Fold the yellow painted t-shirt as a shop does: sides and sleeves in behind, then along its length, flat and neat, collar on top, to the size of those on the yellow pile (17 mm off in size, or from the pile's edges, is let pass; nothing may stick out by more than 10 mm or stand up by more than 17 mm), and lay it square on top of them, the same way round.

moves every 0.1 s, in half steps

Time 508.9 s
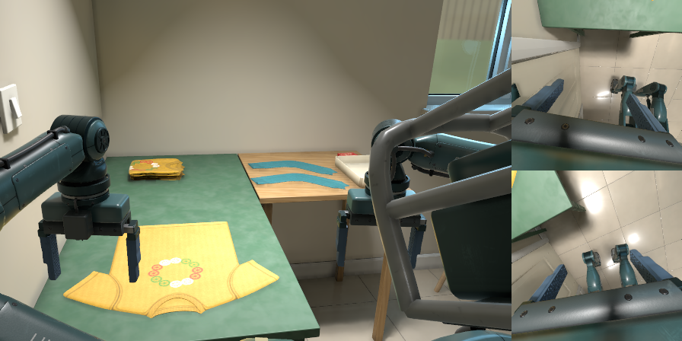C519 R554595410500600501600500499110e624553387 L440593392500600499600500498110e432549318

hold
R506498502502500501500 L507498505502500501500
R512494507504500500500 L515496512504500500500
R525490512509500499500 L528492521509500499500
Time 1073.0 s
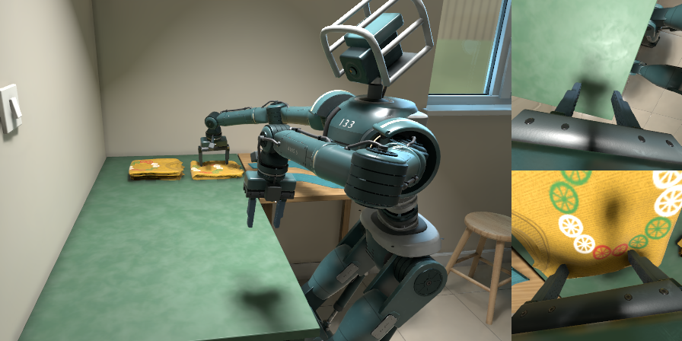C519 R458648702497597525402502479104e525581655 L508613479490599506598509519054e549556410

R500470500
R501464498
R501464498
R500468496
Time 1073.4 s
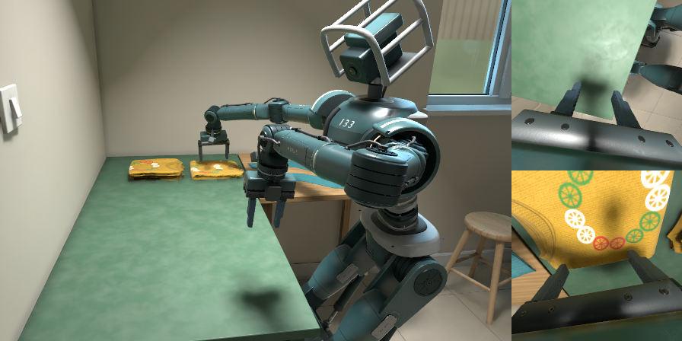C519 R458641702497597525402503479104e527578657 L508613479490599506598509519054e549556410

R500472496
R497476492
R494478489502500501494
R488478487
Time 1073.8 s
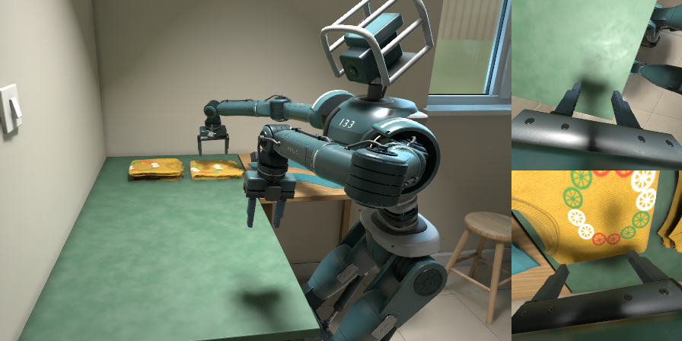C519 R457636701497596526402503479100e528576658 L508613479490599506598509519054e549556410

R485478484502500501493
R479480477502500501494
R476482474504500501493
R471484470506500502500
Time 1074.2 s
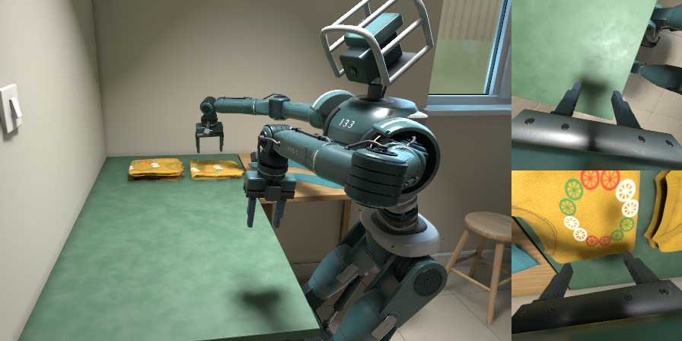C519 R453631696496596528402502479086e526575657 L508613479490599506598509519054e549556410

R470484467506500502493
R467486464504500501500
R463490462506500502493e474492484
R463492462506500502500
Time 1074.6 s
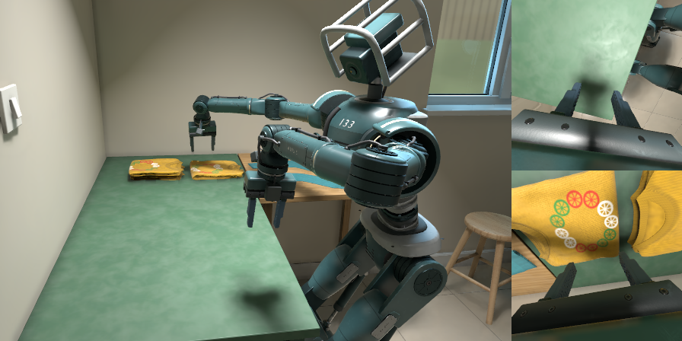C519 R446628688495595532402502479073e522574654 L508613479490599506598509519054e549556410

R467494464506498502493
R474498473
R482500480502500501495
R491500490502500501500
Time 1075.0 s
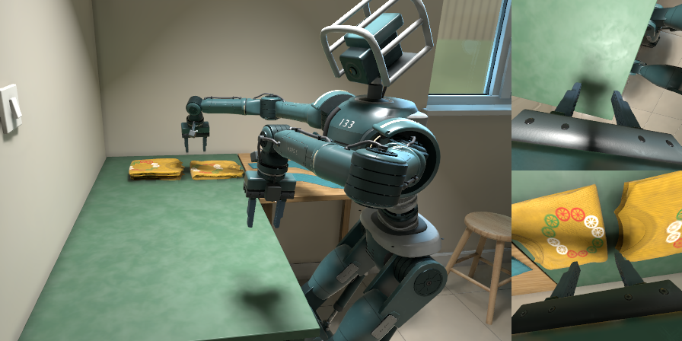C519 R440627682494594534402501479061e518574651 L508613479490599506598509519054e549556410

R497500497
R500500500
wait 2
R503500503 B501500501
R509500505500502500500 B501499503
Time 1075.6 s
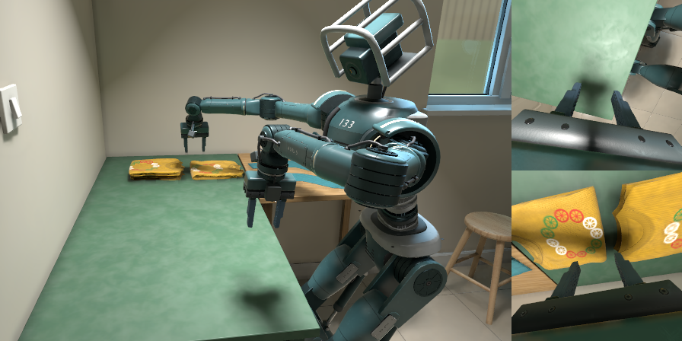C519 R440627682494593535402501478061e518574651 L508613479490599506598509519054e549556410

R514500508 B502498505
R520500510500504500500 B502497507
R525500512500504500500 B503496508
R531500514500504500500 B503496510
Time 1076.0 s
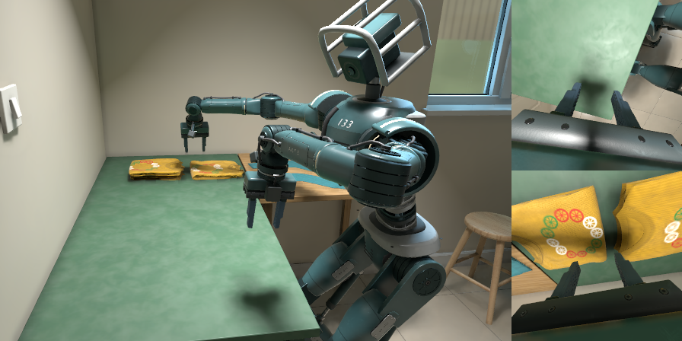C519 R440627682494593535402501479061e518574653 L508613479490599506597509521054e550556410

R536500518500504500500 B504495512
R540500519500506500500 B504495514
R543500521500508500500 B505494515
R549500523500508500500 B506493517
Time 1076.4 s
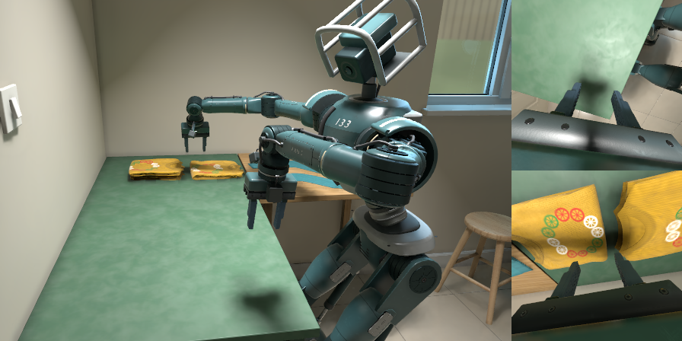C519 R440627682494593535402501479061e519573658 L508613477489599506596509525054e553556410

R553500524500506500500 B506492519
R554500527498508499500 B506492520
R558498528498508499500 B506492520
R564500529500508500500 B507492521
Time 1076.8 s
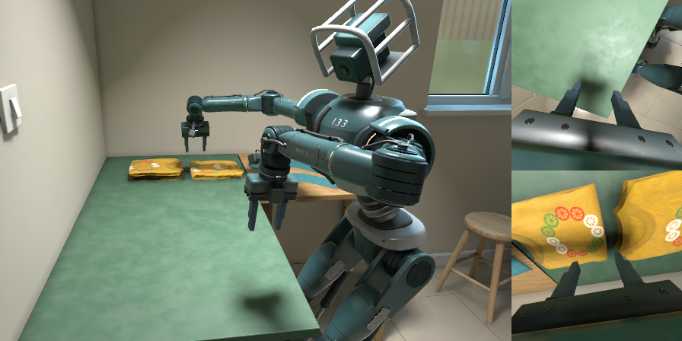C519 R441627683494594535402501479061e519572663 L508613476489599505595509531054e558556412

R566500529500510500500 B508491523
R565500531500510500500 B508491524
R567500532501510498500 B508491524
R571498533501510498500 B508491524
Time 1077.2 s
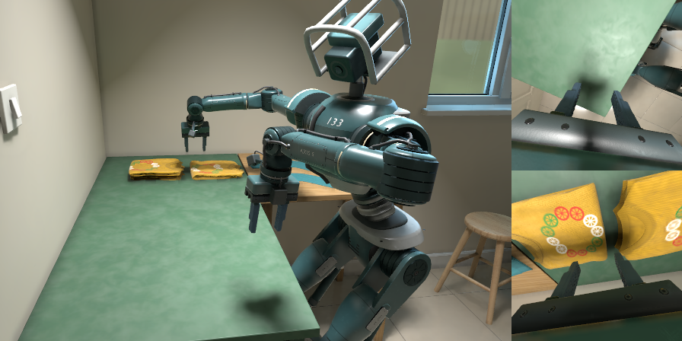C519 R441627683494593535402501479061e519569667 L509613473489599504592509538054e563556413

R571498532500510500500 B508490524
R570500531500510500500e561490519 B507490524
R569500533500510500500e558494516 B507490524
R569500533498510499500 B508491524
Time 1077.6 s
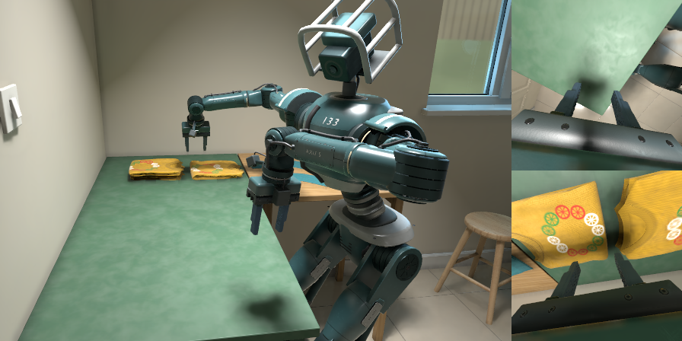C519 R441627683494593535402501479061e519567670 L510613471488599504589509544054e568556415

R567500532498510499500 B508491523
R564500529500510500500 B507491522
R564498529500510500500 B507491522
R560498527500508500500 B507492521
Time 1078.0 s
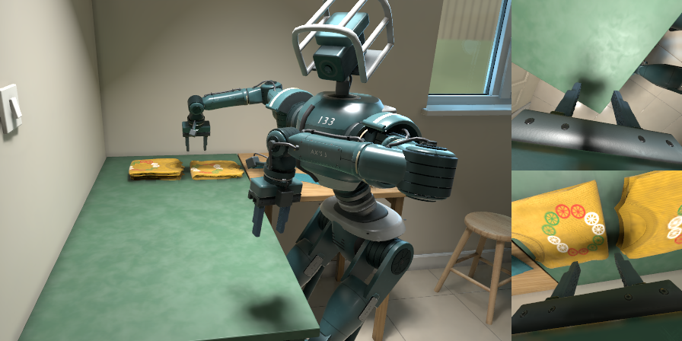C519 R441627684494594535402501480061e519564672 L511613470488599503586509550054e572556417

R556500526501508498500e554498505 B507492520
R555500525501508498500e550496504 B506492519
R550500526500508500500e546494503 B506493518
R545498522500506500500 B505494516
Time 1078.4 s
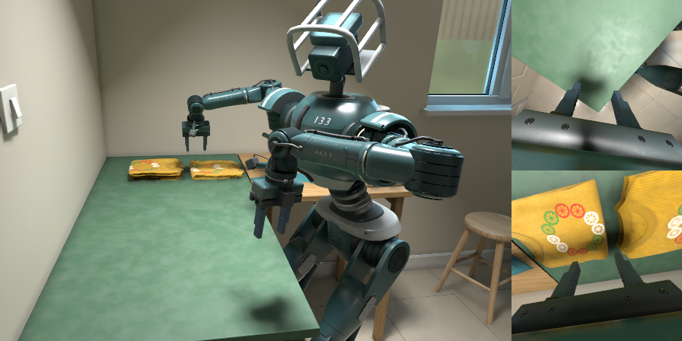C519 R441627684494593535402501480061e518563672 L511613468488599502583509555054e576556420

R542498518500506500500 B505494515
R538500519500506500500 B504494513
R532502517 B503495511
R525500512500504500500 B503497510
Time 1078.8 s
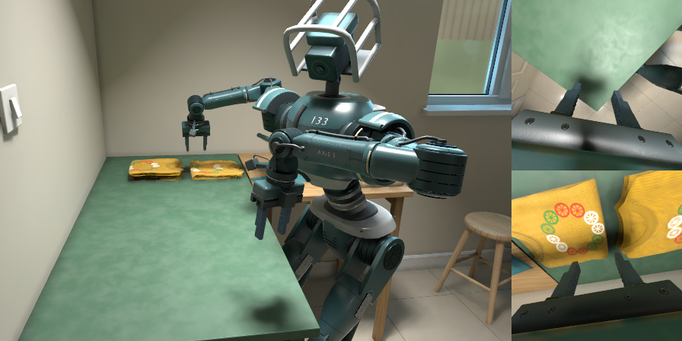C519 R441627684494593535402501479061e518561671 L512613467488599502581509558054e578556421

R522498509 B503497508
R517500506 B502498506
R510500506 B501498503
R505500504500502500500
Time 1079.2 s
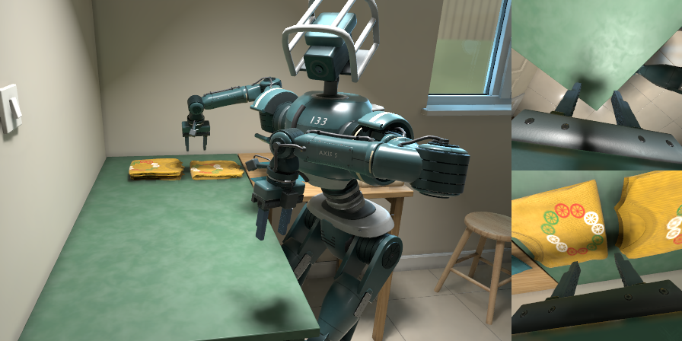C519 R441627684493593535402501479061e518560670 L512613467488599501580509559054e580556422

hold
R500500500
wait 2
R498506499501500498497
R494514498
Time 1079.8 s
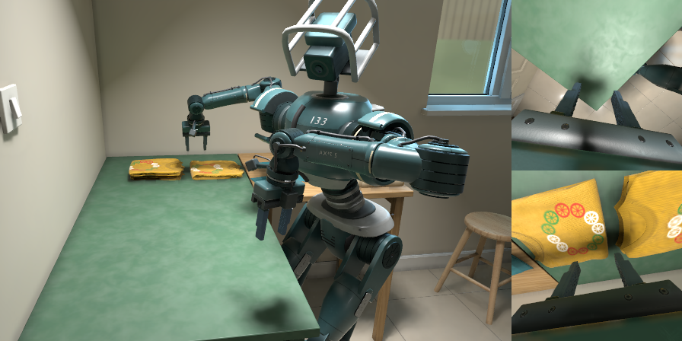C519 R441627684494593535402502480061e518560671 L512613467488599501580509559054e579556422

R491524496500500496500
R487532495500500496493
R487534495500500496500
R489532496500500496493
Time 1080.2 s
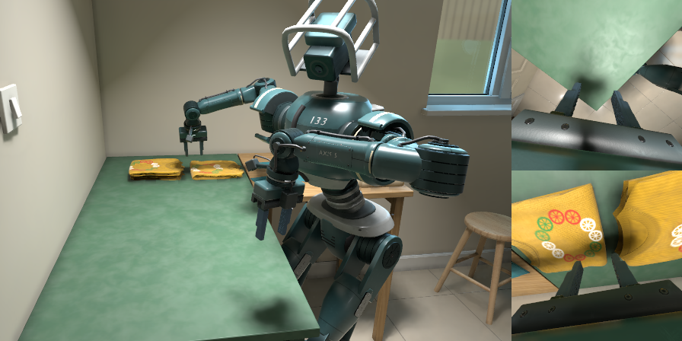C519 R439634683497594535402505480051e512561671 L512613467488599501580509559054e579556422

R491530496500500496500
R491530496500500496496
R494528498
R498528499
